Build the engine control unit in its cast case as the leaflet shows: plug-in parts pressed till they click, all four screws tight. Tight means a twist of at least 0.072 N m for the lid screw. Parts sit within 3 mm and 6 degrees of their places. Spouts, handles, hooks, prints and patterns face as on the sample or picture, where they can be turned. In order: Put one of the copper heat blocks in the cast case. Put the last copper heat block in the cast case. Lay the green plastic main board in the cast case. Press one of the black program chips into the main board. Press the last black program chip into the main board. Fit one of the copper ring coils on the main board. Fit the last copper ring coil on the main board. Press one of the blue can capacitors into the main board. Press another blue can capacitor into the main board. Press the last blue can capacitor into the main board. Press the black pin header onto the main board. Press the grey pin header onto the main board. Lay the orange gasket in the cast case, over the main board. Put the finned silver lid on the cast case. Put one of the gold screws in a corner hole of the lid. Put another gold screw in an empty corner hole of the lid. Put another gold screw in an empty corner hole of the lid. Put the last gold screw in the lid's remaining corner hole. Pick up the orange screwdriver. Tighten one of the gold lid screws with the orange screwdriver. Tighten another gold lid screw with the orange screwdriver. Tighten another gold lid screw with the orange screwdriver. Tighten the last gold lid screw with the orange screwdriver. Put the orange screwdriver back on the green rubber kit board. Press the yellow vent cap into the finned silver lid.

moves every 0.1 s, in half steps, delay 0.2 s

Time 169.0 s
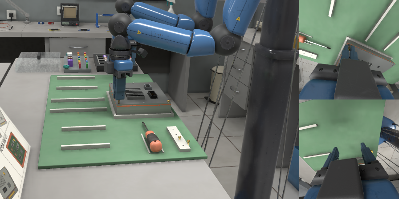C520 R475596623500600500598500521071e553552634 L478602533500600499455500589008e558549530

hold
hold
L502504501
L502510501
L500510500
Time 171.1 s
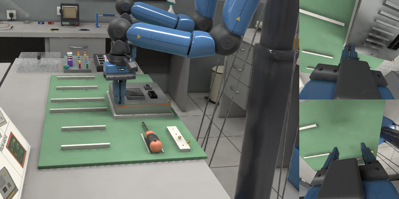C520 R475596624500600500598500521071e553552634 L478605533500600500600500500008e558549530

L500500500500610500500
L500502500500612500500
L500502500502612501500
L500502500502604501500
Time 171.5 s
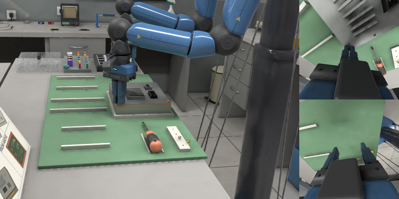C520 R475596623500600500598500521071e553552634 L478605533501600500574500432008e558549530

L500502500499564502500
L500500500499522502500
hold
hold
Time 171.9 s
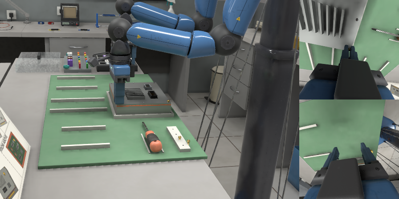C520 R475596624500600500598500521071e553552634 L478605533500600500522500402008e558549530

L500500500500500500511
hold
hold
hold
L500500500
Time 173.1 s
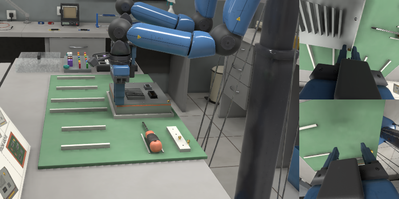C520 R475596626500600500598500521071e553552634 L479603532500600500523500403019e558549530

R484498585 L551484456501454498500
R482498592 L568490439500436500500
R481498588 L579496430500426500500
R486500569 L584500427501422498500
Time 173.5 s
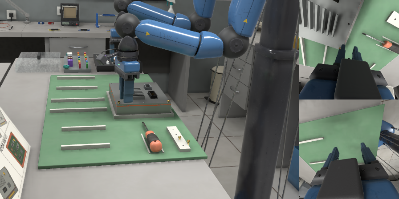C520 R471596642500600500598500521071e550552636 L488600523500600500552500415040e568551528

R490498547 L582502427499420498500
R495498526 L582502425498420499500
L582500425498422499500
R500500500 L582500425498422499500
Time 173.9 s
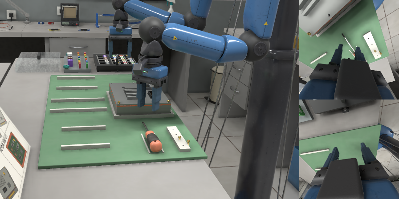C520 R469596653500600500598500521071e546551637 L509600505500600501594500466041e583552529

L579504428498424499500
L562516444499442498500
L541530463501462498500
L520538480498480499500
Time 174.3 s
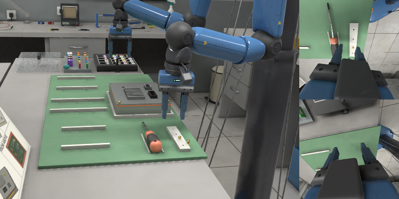C520 R469596653500600500598500521071e546551637 L523602493500600501599500512041e591552535

L506536493498492499500
L501520498
hold
L500500500
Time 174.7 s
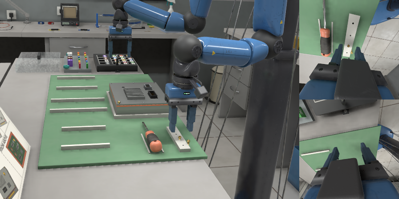C520 R469596653500600500598500521071e546551637 L526609490500600500598500522041e591552536

hold
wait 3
L500510500500502500486
L501520498
L499524498
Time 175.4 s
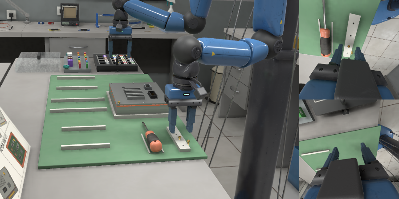C520 R469596653500600500598500521071e546551637 L526610490500600500598500521041e591552536

L500522500
L500512500
hold
hold
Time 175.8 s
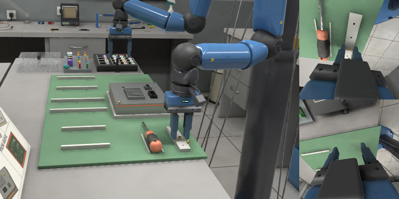C520 R469596653500600500598500521071e546551637 L526614490500600500598500521027e591552535

L500500500500500500473
hold
hold
hold
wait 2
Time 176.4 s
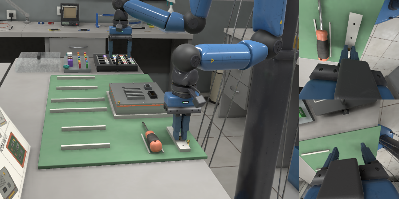C520 R469596653500600500598500521071e546551637 L525614490500600500598500521008e591552535

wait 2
L500480500
L499456502
L501432504
L499418512500496500500
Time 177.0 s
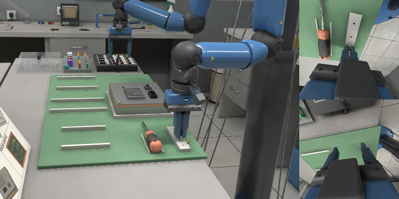C520 R469596653500600500598500521071e546551637 L525609490500600500598500521008e591552536

L492436545500482500500
L486464583501470498500
L482486607501462498500
L479496617502458501500
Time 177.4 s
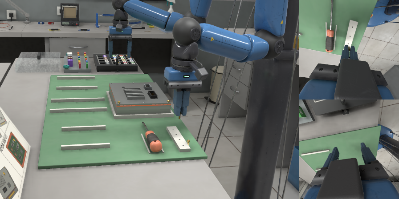C520 R469596653500600500598500521071e546551637 L524596500500600499595500532008e594551535

L480502621502456501500
L480502621502456501500
L480502621502456501500
L480502623502456501500
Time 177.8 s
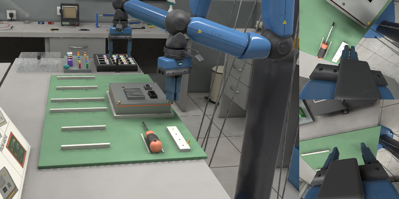C520 R469596653500600500598500521071e546551637 L519596525500600499580500561008e598551530

L480502623502456501500
L480500623502456501500
L478500622502456501500
L478500622502456501500
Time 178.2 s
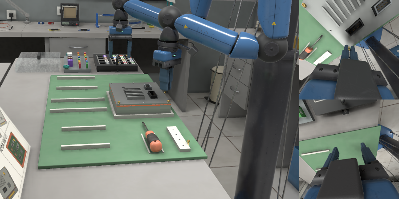C520 R469596653500600500598500521071e546551637 L515596552500600499555501583008e589552527

L480502623502456501500
L480502623502456501500
L479500617502458501500
L483502603502462501500
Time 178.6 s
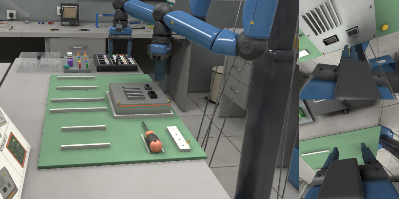C520 R469596653500600500598500521071e546551637 L510596581500600499522501598008e575552534

L490510570502474501500
L495518536502486501500
L499514512
L499506502
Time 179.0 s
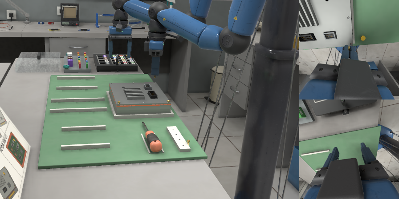C520 R469596653500600500598500521071e546551637 L508598594500600499506501600008e568550542

hold
hold
hold
hold
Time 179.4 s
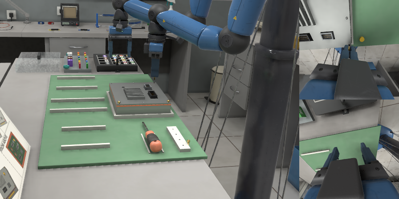C520 R469596653500600500598500521071e546551637 L508599594500600500505500600008e568550542

hold
hold
hold
L500504500
L502510501
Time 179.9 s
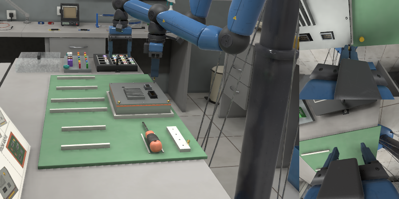C520 R469596653500600500598500521071e546551637 L508599594500600500505500600008e568550542

L502512501
L500512500
L500512500
L500510500
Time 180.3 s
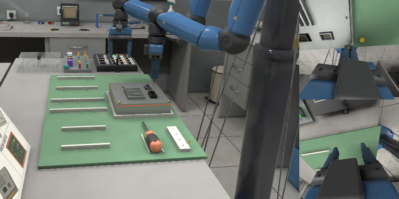C520 R469596653500600500598500521071e546551637 L508601594500600500505500600008e568550542

hold
hold
hold
L500504500
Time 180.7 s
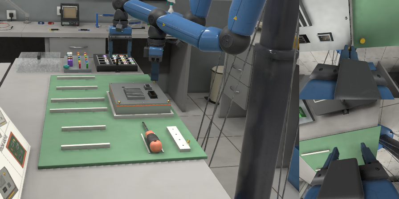C520 R469596653500600500598500521071e546551637 L508603594500600500505500600008e568550542

L500510500
L501512498
L501508498
L500504500
hold
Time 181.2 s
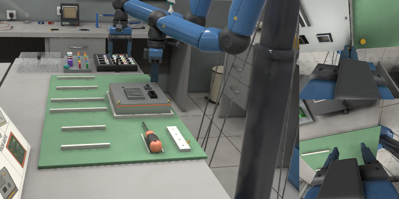C520 R469596653500600500598500521071e546551637 L508605594500600500505500600008e568550542

hold
hold
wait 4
L500498500500548500500
L500498500501594498500
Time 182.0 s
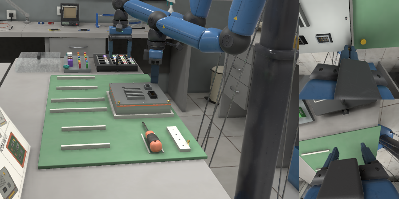C520 R469596653500600500598500521071e546551637 L508605594500600500505500600008e568550542

L500498500501610498500
L500498500500612500500
L500498500500612500500
L500498500500610500500
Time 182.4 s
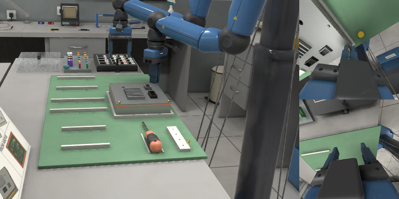C520 R469596653500600500598500521071e546551637 L508605594500600500574500567008e568550542

L500498500500612500500
L500498500500612500500
L500498500500612500500
L500498500501612498500
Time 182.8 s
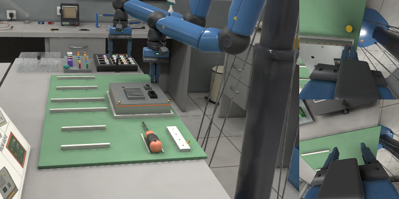C520 R469596653500600500598500521071e546551637 L508605594500600500599500489008e568550542

L500498500501612498500
L500498500502612501500
L500498500502612501500
L500498500500612500500
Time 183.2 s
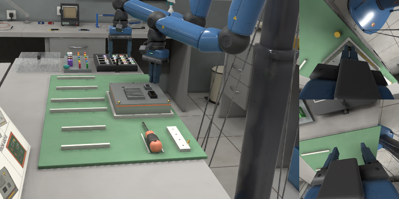C520 R469596653500600500598500521071e546551637 L508605594500600500548500412008e568550542

L500498500500612500500
L500498500500604500500
L500498500500564500500
L500498500500522500500
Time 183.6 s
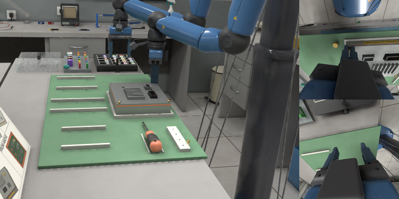C520 R469596653500600500598500521071e546551637 L508605594500600500479500402008e568550542

hold
L500498500500500500500
L500498500500500500511
hold
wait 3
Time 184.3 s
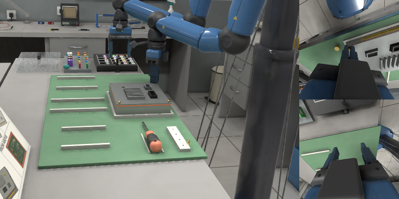C520 R469596653500600500598500521071e546551637 L508605594500600500469500405008e568550542

hold
hold
L500500500
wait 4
L502500499
hold
hold
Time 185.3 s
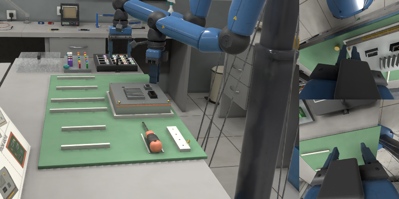C520 R469596653500600500598500521071e546551637 L508605594500600500469500405019e568550542

hold
L501486498500498500500
L501472490500494500522
L507470467500480500500
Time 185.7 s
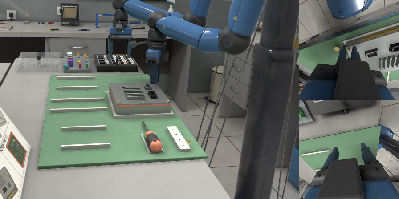C520 R469596653500600500598500521071e546551637 L508604594500600500470500405019e568550542

L514476440500464500500
L519486412500448500500
L521496396500436500500
L525500391500432500500
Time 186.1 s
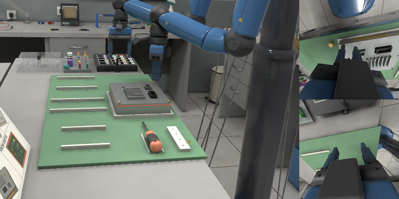C520 R469596653500600500598500521071e546551637 L511599578500600500502500400041e574552535

L525500389498432499500
L524500388498432499500
L523502390498432499500
L523502390498432499500
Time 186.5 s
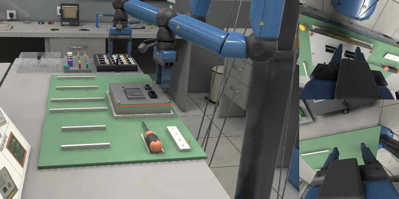C520 R469596653500600500598500521071e546551637 L516599554500600501551500414041e589552527

L523500390498432499500
L524500388498432499500
L524500388498432499500
L524500388498430501500
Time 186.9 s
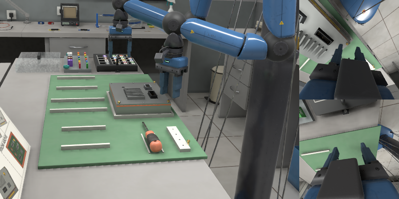C520 R469596653500600500598500521071e546551637 L522599530501600501587500451041e600551528

L522500388498432501500
L522500388498432499500
L522500388496432499500
L522502388496432499500
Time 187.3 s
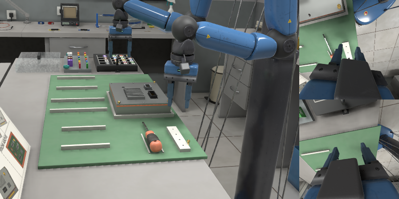C520 R469596653500600500598500521071e546551637 L526599509500600501600500495041e600550536

L520506394498436499500
L515520419498452499500
L510534449498470499500
L504540476498486499500
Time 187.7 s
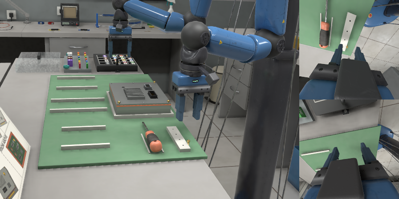C520 R469596653500600500598500521071e546551637 L531602486500600501591500542041e592551538

L500536492
L501520498
L500506500
hold
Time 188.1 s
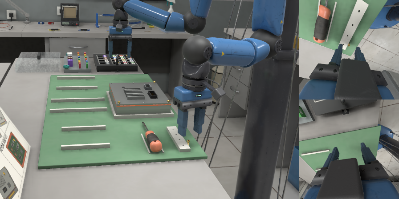C520 R469596653500600500598500521071e546551637 L531608484500600500589500545041e591552537

hold
hold
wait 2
L500510500500500500486
L498522501
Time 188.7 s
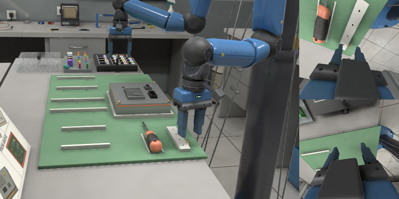C520 R469596653500600500598500521071e546551637 L531608484500600500589500545041e591552537

L498528501
L500524500
L502514501
L502504501
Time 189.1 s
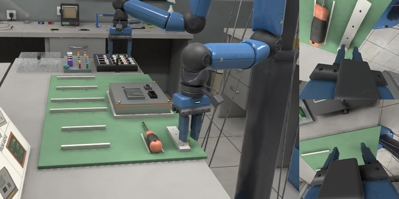C520 R469596653500600500598500521071e546551637 L531614484500600500589500545027e591552537

L500500500
L500500500500500500473
hold
hold
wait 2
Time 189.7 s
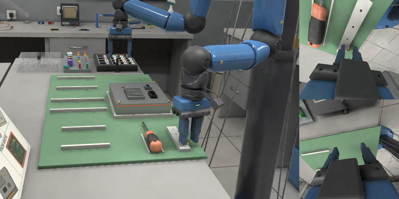C520 R469596653500600500598500521071e546551637 L531614484500600500589500545027e591552537

hold
hold
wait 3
L500480500
L500456500
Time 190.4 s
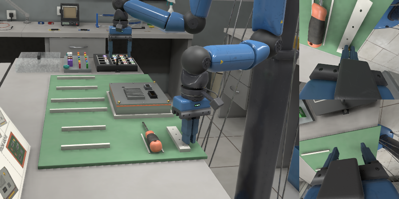C520 R469596653500600500598500521071e546551637 L531614484500600500589500545008e591552537

L498430501501498498500
L493416511501496498500
L475434539502486501500
L457462569502474501500
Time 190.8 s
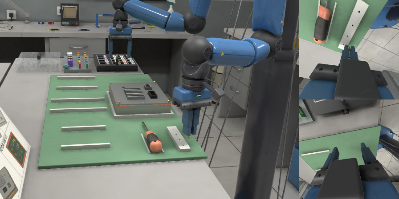C520 R469596653500600500598500521071e546551637 L531602485500600500589500546008e591552537

L443484590500466500500
L436496601500462500500
L433502604502462501500
L432502606502462501500
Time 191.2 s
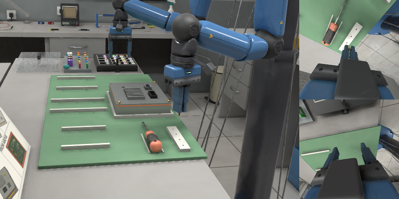C520 R469596653500600500598500521071e546551637 L521595500501600499578500563008e591552533

L432500606502460501500
L433502604502460501500
L433502604502460501500
L432500606502460501500
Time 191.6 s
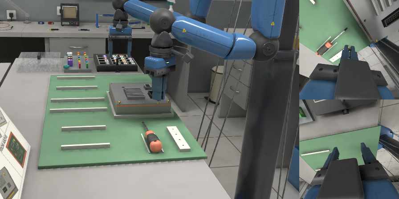C520 R469596653500600500598500521071e546551637 L506595523501600499556500583008e582552529

L432500606502460501500
L434500607502462501500
L434500607501462502500
L433500604501460502500
